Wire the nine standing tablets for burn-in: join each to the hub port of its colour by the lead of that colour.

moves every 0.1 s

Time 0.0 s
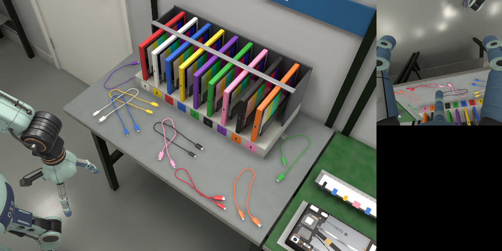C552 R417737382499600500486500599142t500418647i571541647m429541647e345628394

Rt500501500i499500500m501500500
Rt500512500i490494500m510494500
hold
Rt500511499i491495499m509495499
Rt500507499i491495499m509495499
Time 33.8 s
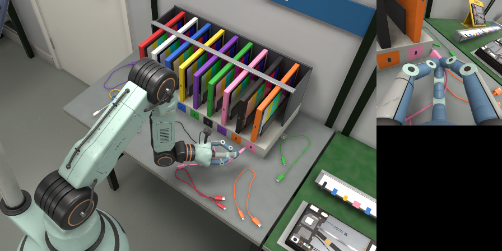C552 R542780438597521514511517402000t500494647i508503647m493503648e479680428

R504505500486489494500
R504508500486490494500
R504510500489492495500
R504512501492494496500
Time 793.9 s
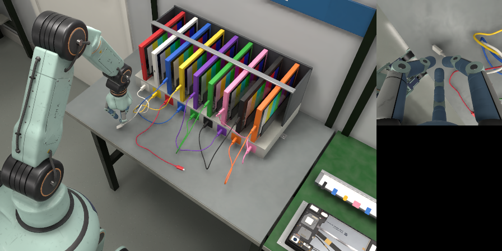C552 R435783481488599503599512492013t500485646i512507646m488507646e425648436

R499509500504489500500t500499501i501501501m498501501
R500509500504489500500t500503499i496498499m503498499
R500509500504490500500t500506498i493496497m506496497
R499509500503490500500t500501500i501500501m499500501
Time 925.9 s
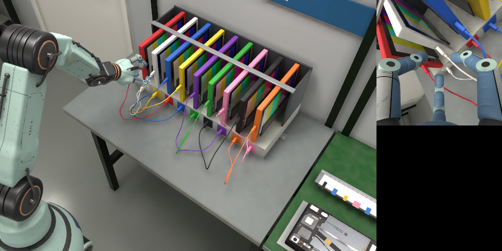C552 R456752511551561561474578443044t500470647i526515646m474515646e409646421

R469474477
R466478474
R464481472
R467486473
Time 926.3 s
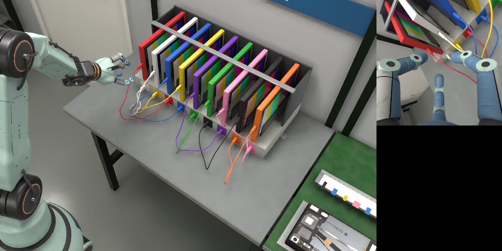C552 R442742500551561561474578444044t500470646i526515646m474515646e401636407

R472490477
R483495486
R493499495
hold
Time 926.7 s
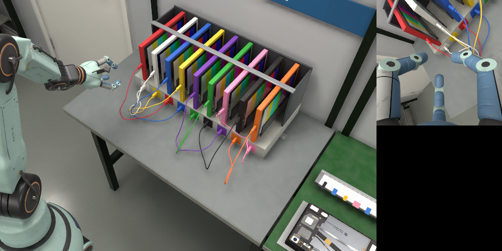C552 R434739493551561561474578443044t500470646i526515646m474515646e398633401

hold
hold
hold
hold
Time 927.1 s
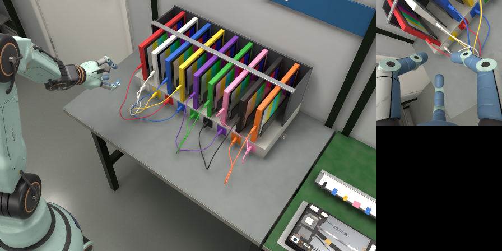C552 R434739493551561561474578443044t500470646i526515646m474515646e398633401

hold
hold
hold
hold
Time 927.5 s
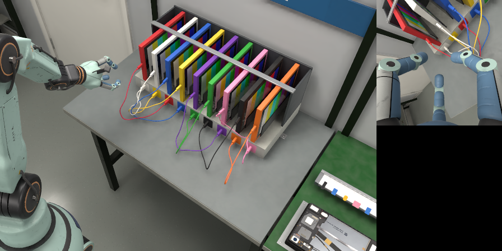C552 R434739493551561561474578443044t500470646i526515646m474515646e398633401

done
